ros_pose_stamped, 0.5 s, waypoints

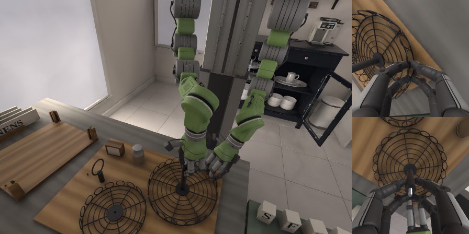R 560 17 126, 0 0 -100, -77 -64 0, 14, tips 18 -15 146, 18 15 146, -18 6 143, -18 -6 143. L 479 90 34, 31 -29 -91, -66 62 -42, 0, tips 18 7 145, 18 -7 146, -18 -6 146, -18 8 146. Base. Camera 946 89 614, -77 -26 -59, -36 93 6
right_pose: {position: {x: 0.5597, y: 0.0168, z: 0.1256}, orientation: {x: 0.905, y: -0.425, z: -0.001, w: 0.002}}
right_gripper: {position: 0.0136}
right_thumb: {thumb_x: 0.0179, thumb_y: -0.0147, thumb_z: 0.1461}
right_index: {index_x: 0.0184, index_y: 0.0149, index_z: 0.1460}
right_middle: {middle_x: -0.0184, middle_y: 0.0056, middle_z: 0.1425}
right_ring: {ring_x: -0.0184, ring_y: -0.0065, ring_z: 0.1426}
left_pose: {position: {x: 0.4787, y: 0.0905, z: 0.0337}, orientation: {x: -0.389, y: 0.896, z: -0.196, w: 0.085}}
left_gripper: {position: 0.0000}
left_thumb: {thumb_x: 0.0184, thumb_y: 0.0073, thumb_z: 0.1452}
left_index: {index_x: 0.0184, index_y: -0.0065, index_z: 0.1457}
left_middle: {middle_x: -0.0184, middle_y: -0.0064, middle_z: 0.1457}
left_ring: {ring_x: -0.0184, ring_y: 0.0079, ring_z: 0.1461}
base: {forward: 0.0000, left: 0.0000, turn_left: 0.000}

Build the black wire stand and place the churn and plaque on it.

right_pose: {position: {x: 0.5795, y: 0.0192, z: 0.1267}, orientation: {x: 0.527, y: -0.850, z: 0.001, w: 0.002}}
right_gripper: {position: 0.0005}
right_thumb: {thumb_x: 0.0184, thumb_y: -0.0064, thumb_z: 0.1432}
right_index: {index_x: 0.0184, index_y: 0.0022, index_z: 0.1413}
right_middle: {middle_x: -0.0184, middle_y: 0.0028, middle_z: 0.1420}
right_ring: {ring_x: -0.0184, ring_y: -0.0034, ring_z: 0.1419}
left_pose: {position: {x: 0.4787, y: 0.0908, z: 0.0340}, orientation: {x: -0.389, y: 0.895, z: -0.199, w: 0.087}}
left_thumb: {thumb_x: 0.0179, thumb_y: -0.0047, thumb_z: 0.1395}
left_index: {index_x: 0.0184, index_y: 0.0193, index_z: 0.1297}
left_middle: {middle_x: -0.0184, middle_y: 0.0194, middle_z: 0.1297}
left_ring: {ring_x: -0.0184, ring_y: -0.0109, ring_z: 0.1374}
base: {forward: 0.0001, left: 0.0000, turn_left: 0.000}
